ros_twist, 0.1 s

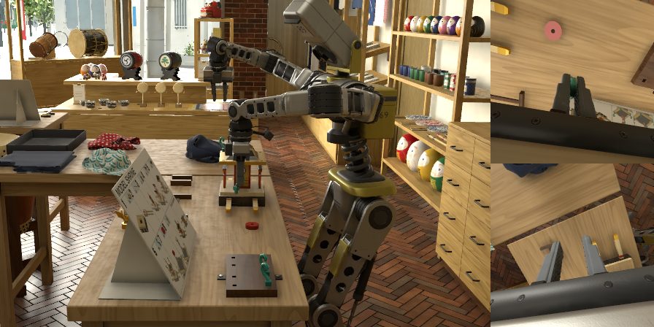R 377 -417 328, -9 -24 -97, -94 34 0, 30. L 423 202 170, 0 0 -100, 16 99 -1, 8. Base. Camera 769 1826 640, -21 -95 -24, -98 21 2

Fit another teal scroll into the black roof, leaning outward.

right_twist: {linear: {x: 0.000, y: 0.000, z: 0.000}, angular: {x: 0.00, y: 0.00, z: 0.00}}
right_gripper: {position: 0.030}
left_twist: {linear: {x: 0.002, y: -0.128, z: 0.030}, angular: {x: 0.05, y: 0.02, z: -1.27}}
left_gripper: {position: 0.000}
cmd_vel: {linear: {x: 0.000, y: 0.000}, angular: {z: 0.00}}
